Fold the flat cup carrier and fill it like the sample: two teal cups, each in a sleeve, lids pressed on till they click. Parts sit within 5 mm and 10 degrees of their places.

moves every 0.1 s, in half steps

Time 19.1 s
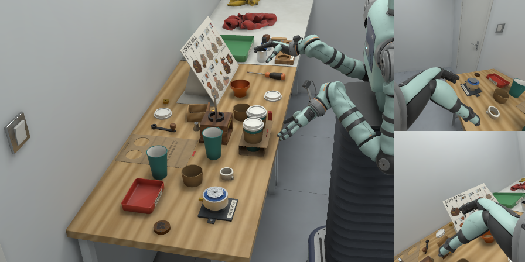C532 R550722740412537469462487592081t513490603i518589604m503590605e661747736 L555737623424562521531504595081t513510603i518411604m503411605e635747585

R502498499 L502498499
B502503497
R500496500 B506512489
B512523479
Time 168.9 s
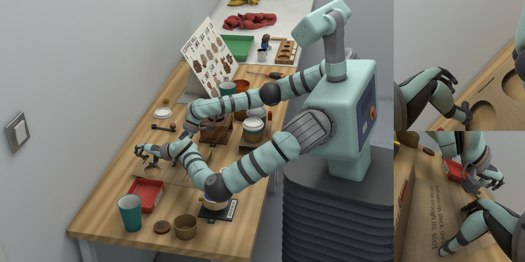C532 R468790660511598482412501453062t513489603i513591603m505536563e554743695 L430781650447583519578556473030t513490591i513432591m506463562e499750566

L495510503498502477500
Rt495506500i500501499 L492512502497502470500
Ri500501499 L492514502496502469500
Rt496506500 L490514503495502467500
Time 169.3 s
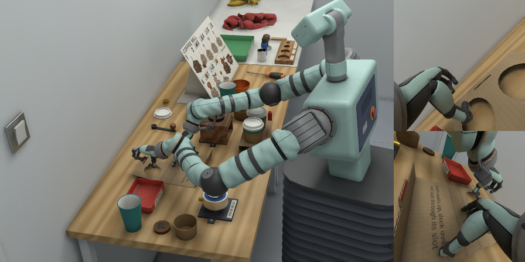C532 R468790660511598482412501453062t512489602i513591603m505536563e554743695 L429783650462591518586542471030t513490591i513432591m506463562e496745568

Ri500501499 L491514504495504467500
Ri500501499 L493512503498504472500
Ri500501499 L495508503499502479500
Ri500501499 L498502501498500486500
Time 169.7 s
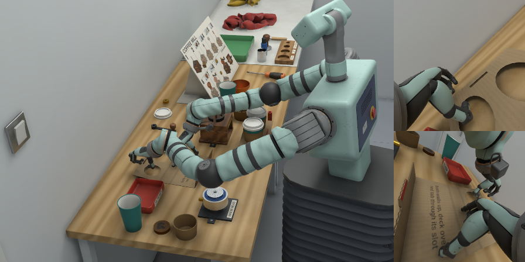C532 R468790660511598482412501453062t513489602i513591603m505536563e554743695 L428787651486598516593519468030t513490591i513432591m506463562e493741572

Ri500501499 L500500500
Ri500501499
Ri500501499 L500498500500500500500
Rt497507501i500501499
Ri500501499
Ri500501499
Ri500501499
Ri500501499
hold
Rt497508502
hold
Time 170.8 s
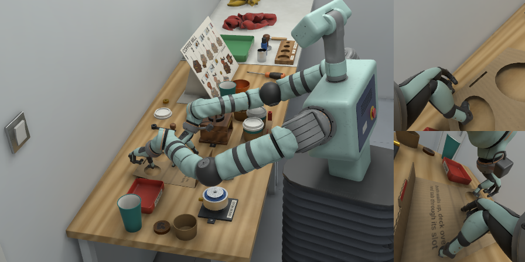C532 R468790660511598482412501453062t513489602i513591603m505536563e554743695 L428787651488598515593516468030t513490591i513432591m506463562e493740573

Ri499501499
Rt497507501i499501499
Rt497506500i499501499
hold
Rt497505500
hold
hold
hold
Ri500501499
hold
hold
Ri500501499
hold
hold
hold
hold
hold
hold
hold
hold
hold
hold
hold
hold
Ri499500499
Ri499500499
hold
Ri500501499
Ri500501499
Ri500501499
Ri500501499
Ri500501499
Ri500501499
hold
hold
hold
hold
hold
hold
hold
hold
hold
hold
hold
hold
Ri499501498
hold
hold
hold
hold
hold
hold
hold
Ri500501499
Ri500501499
Ri500501499
hold
hold
hold
hold
hold
hold
hold
hold
hold
hold
hold
Ri500501499
Ri500501499
Ri500501499
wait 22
Ri499501499
hold
hold
Ri500501499
Ri500501499
hold
Ri500501499
hold
Ri500501499 L500500500
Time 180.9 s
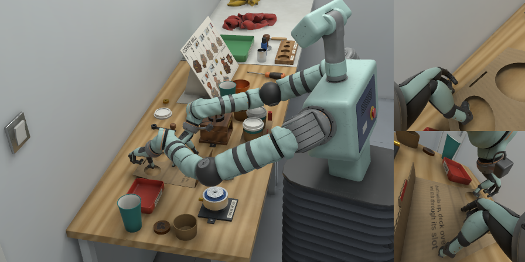C532 R468790660511598482412501453062t513489602i513591603m505536563e554743695 L428787651488598515593516468030t513490591i513432591m506463562e493740573

L498506501498500492500
L498512501495500485500
L499516503493500481500
L499518503492500479500
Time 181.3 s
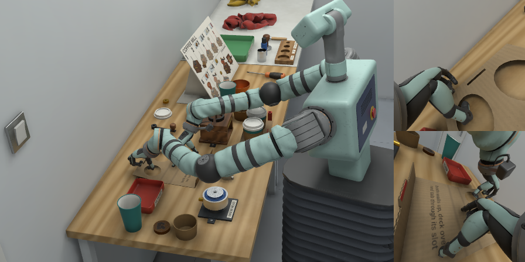C532 R468790660511598482412501453062t513489602i513591603m505536563e554743695 L427790651498599512594506468030t513490591i513432591m506463562e493739577

L504512498495500485500
Ri499500499 L510504497
Ri499500499 L515500495499500498500
Ri499501499 L519498493e498498483
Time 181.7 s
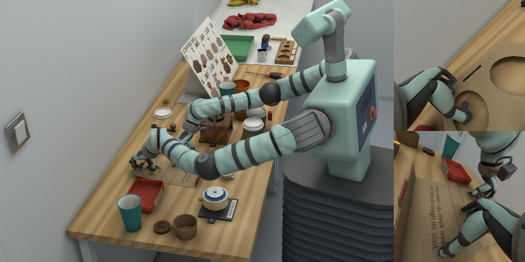C532 R468790660511598482412501453062t513489602i513591603m505536563e554743695 L429792650504599510595499467030t513490591i513432591m506463562e493739578

L515490495502500504500
Ri500501499 L512478497505500506500
Ri500501499 L515462495511500515500i499501500
Ri500501499 L521448492519502522500m499500500
